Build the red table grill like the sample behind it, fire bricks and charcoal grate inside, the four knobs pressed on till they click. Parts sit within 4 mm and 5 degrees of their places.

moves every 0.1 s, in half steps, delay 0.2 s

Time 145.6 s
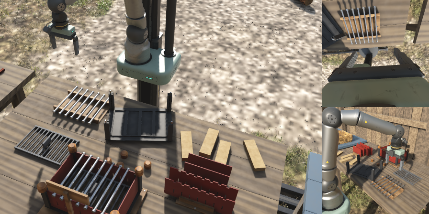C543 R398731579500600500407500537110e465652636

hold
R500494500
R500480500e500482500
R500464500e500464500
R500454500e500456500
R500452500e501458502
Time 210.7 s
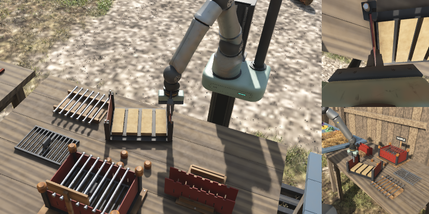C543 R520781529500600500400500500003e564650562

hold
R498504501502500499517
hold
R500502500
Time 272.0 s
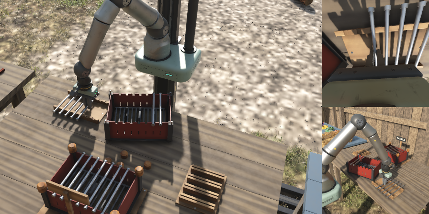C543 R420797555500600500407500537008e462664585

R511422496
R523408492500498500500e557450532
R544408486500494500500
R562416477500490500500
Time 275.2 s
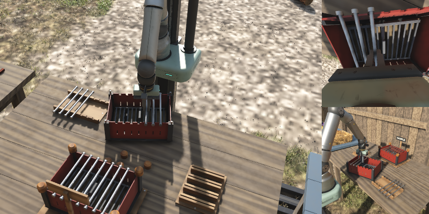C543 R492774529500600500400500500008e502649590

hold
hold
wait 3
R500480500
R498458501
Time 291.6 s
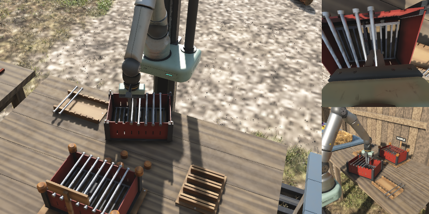C543 R477773529500600500400500500008e496650589

hold
R500502500500500500512
hold
hold
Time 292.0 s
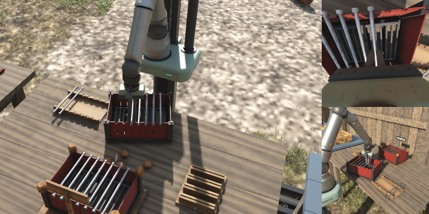C543 R477774529500600500400500500009e496650589

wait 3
R500480500
R498458501
R491448505500502500500
R478450509500504500500
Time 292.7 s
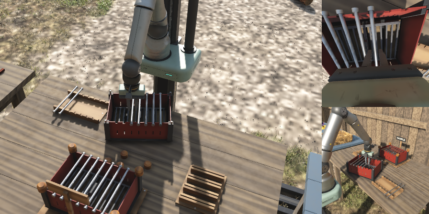C543 R477773529500600500400500500020e496650590

R452466520500506500500
R427484533500510500504
R414504539500512500500
R408514541500512500500
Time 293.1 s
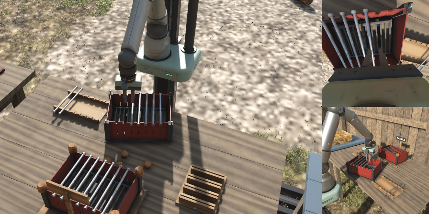C543 R471762531500600500400500503020e495646597

R408522541500512500500
R410526540500514500500
R412530540500512500500
R409532538500512500500
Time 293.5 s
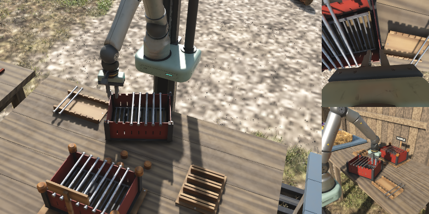C543 R451765540500600500401500512024e488646598

R409534538501512502500
R411534538501512502500
R414534539500512500500
R412536540500514500500
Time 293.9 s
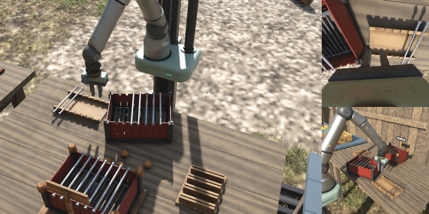C543 R432772549500600500402500521024e477650595

R414538539500512500500
R417538536500512500500e448534488
R427534533501510502500
R439530526499508503500
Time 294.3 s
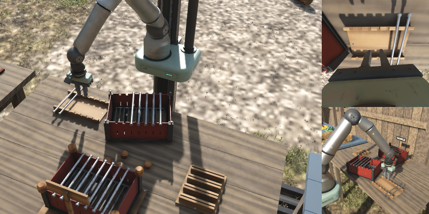C543 R413780557501600500405500530024e465657593

R456524519498506501500
R472518511500504500500
R489508504
hold
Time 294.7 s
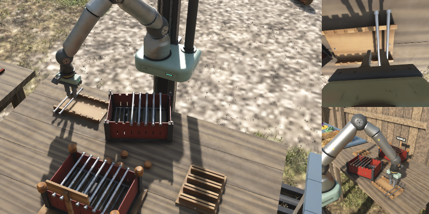C543 R399787563500600500407500536024e455663592

hold
hold
hold
hold
R500514500
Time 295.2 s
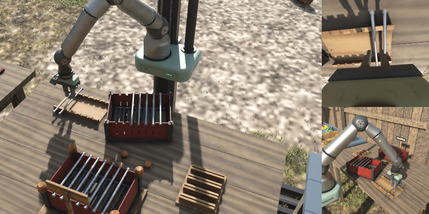C543 R397788564500600500407500537024e454664592

R500528500
R500534500
R500532500
R500526500
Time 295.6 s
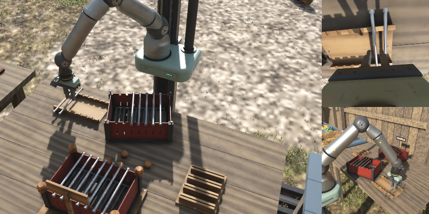C543 R397792564500600500407500537024e453666591

R500518500
hold
R500502500
R500500500500500500476
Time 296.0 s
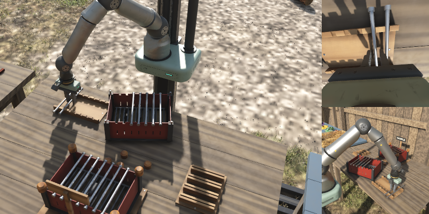C543 R398797564500600500407500537024e451669589

hold
hold
hold
hold
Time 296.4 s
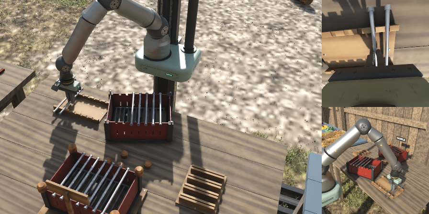C543 R398797564500600500407500537008e450669589

hold
R500478500
R505456496
R525438487500496500500
R547434476500492500500
R567436467500490500500
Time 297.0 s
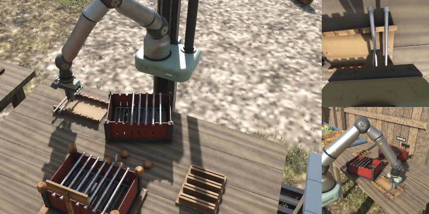C543 R398792564500600500407500537008e453666591

R580444461500488500500
R585452457500488500500
R587458459500486500500
R589460456500486500500
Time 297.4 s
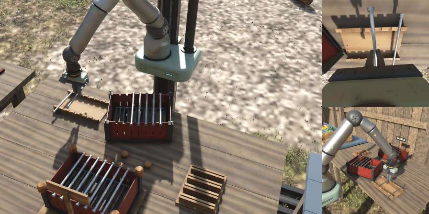C543 R411778557499600500405500530008e465656593

R591462455501486497500
R591464455501486497500
R591468455500486500500
R592470455500486500500
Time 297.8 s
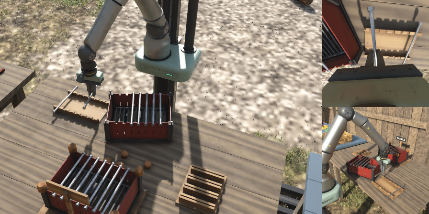C543 R431770547500600500402500520008e478650595

R592474455500486500500
R591480455500484500500
R587486457499486498500
R572504464499488498500
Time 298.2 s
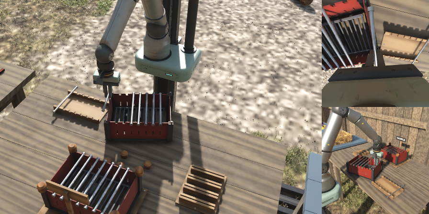C543 R451763537499600500400499509008e488647597

R554520472500492500500
R530526484500496500500
R511524494
R501522502e504508486
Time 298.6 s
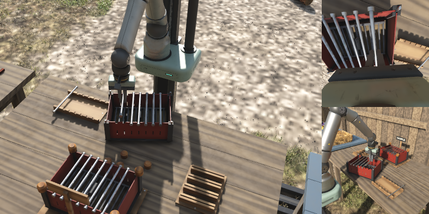C543 R467764529500600500400500500008e493647594

R498518501
R500510500
hold
hold
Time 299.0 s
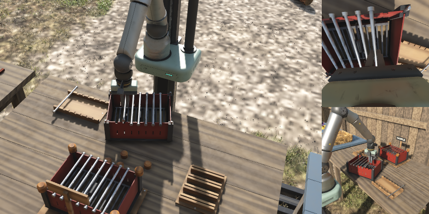C543 R469769529500600500400500500008e493649591

hold
R500508500
R500516500
R500518500
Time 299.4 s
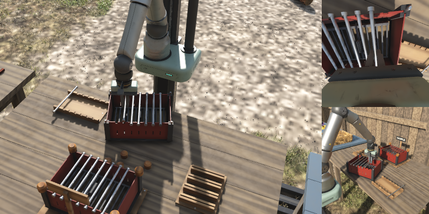C543 R469769529500600500400500500008e493649591

R500514500
R500512500
R500512500
hold
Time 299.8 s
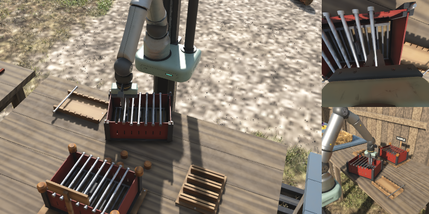C543 R469773529500600500400500500008e493650589

hold
R500502500500500500512
hold
hold
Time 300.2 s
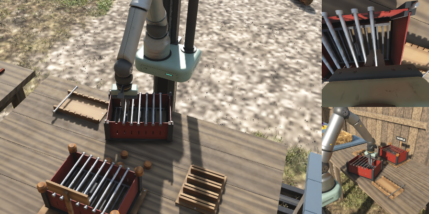C543 R469774529500600500400500500008e492651588

hold
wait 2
R500478500
R498460501
R491456505500502500500
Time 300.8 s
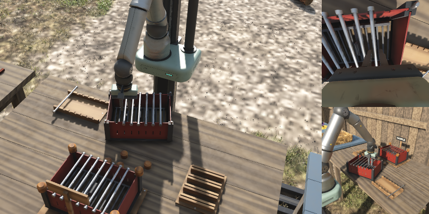C543 R469774529500600500400500500020e492651588

R478462511500504500500
R453476522500506500500
R429494534500510500504
R415510541500512500500
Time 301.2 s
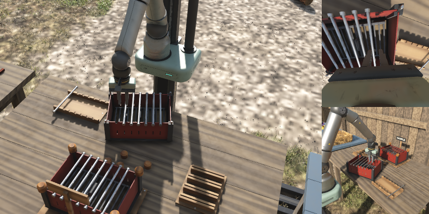C543 R465765531500600500400500502020e493648593

R411516544500512500500
R409522545500512500500
R409526543500512500500
R411526542500512500500
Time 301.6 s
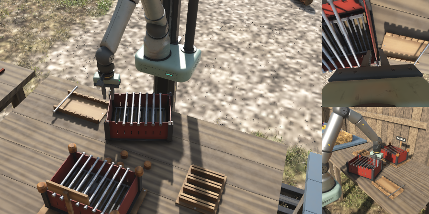C543 R447767540500600500401500510024e486648595

R411526544500512500500
R413528541500512500500
R413532541501512502500
R411532542501512502500
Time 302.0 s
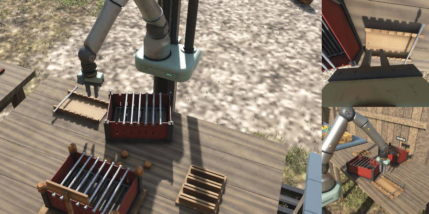C543 R427773549500600500402500520024e476651594

R411530544500514500500
R413530541500514500500
R416532540500512500500
R425530535500510500500
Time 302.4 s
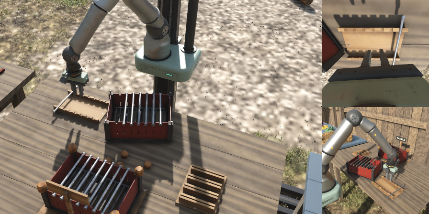C543 R407780558500600500404500530024e464657593

R439526531501508502500e463530497
R458522520501506502500e475522496
R475516513e482516497
R487508506
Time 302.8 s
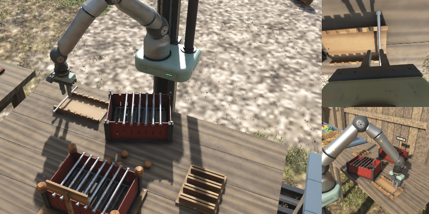C543 R392786566500600500407500536024e453665593

hold
hold
hold
hold
R500514500498500501500
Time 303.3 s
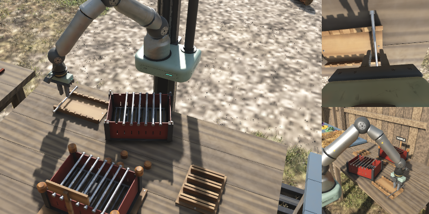C543 R390788567500600500407500537024e450667593

R500528500
R500534500
R500532500
R500526500
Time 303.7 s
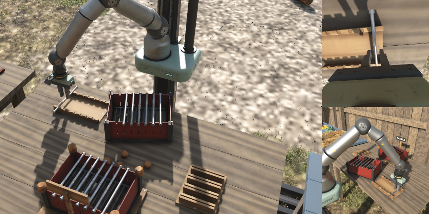C543 R390792567500600500407500537024e449668593

R500518500
hold
R500504500
R500500500500500500476
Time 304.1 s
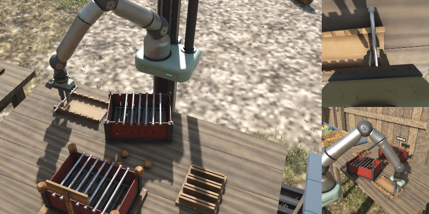C543 R390797567500600500407500537024e447671591

hold
hold
hold
hold
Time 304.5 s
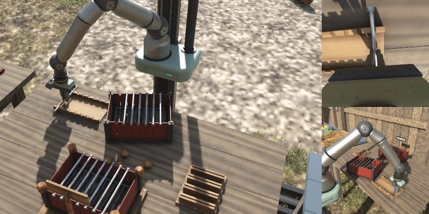C543 R390797567500600500407500537008e446671591

hold
R500478500
R503454497
R522432489500498500500
R541422478500494500500
R561428467500490500500
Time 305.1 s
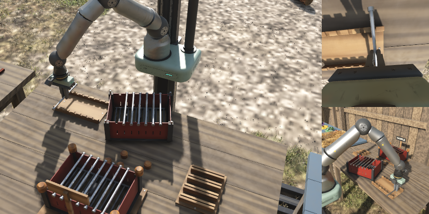C543 R391790566500600499407500537008e448669592

R575440460502488499500
R584452455502486499500
R587460452500486500500
R589468452499486498500
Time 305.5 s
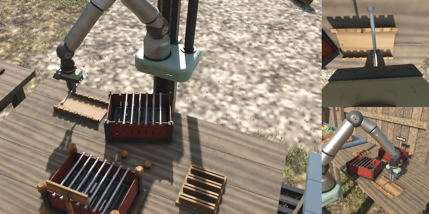C543 R405775559499600500404499529008e461658595

R591472451499486498500
R591474451500486500500
R591476451500486500500
R593478450500486500500
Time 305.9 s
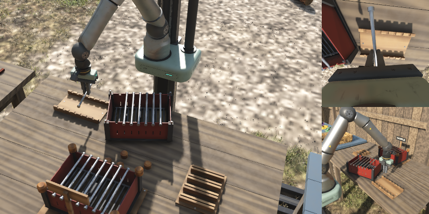C543 R425768548500600499402500519008e473651596

R593480450500486500500
R591484451500486500500
R587490450499486498500
R575498458499488498500e530502484
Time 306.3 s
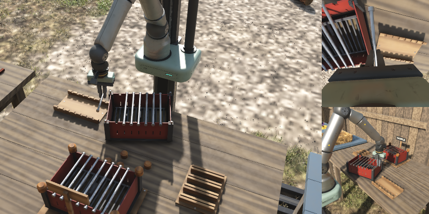C543 R443764539499600500400499510008e483648596

R557508469500490500500
R534518482
R513522494
R502520499
